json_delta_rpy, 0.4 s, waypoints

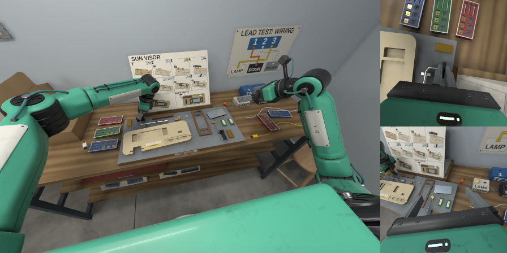R 553 -368 235, 73 35 -59, 43 -90 0, 110. L 701 151 61, -1 47 -88, 100 1 -1, 8. Base. Head -12 48. Camera 133 -18 561, 65 -14 -74, -20 -98 0

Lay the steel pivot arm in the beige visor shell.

{"right": {"position": {"x": 0.0, "y": 0.2, "z": 0.1}}, "left": {"position": {"x": -0.4, "y": -0.1, "z": 9.8}, "rotation": {"roll": -0.1, "pitch": 0.0, "yaw": 0.0}, "grip": 0.00}, "base": {"forward": 0.0, "left": -0.2, "turn_left": 0.0}}
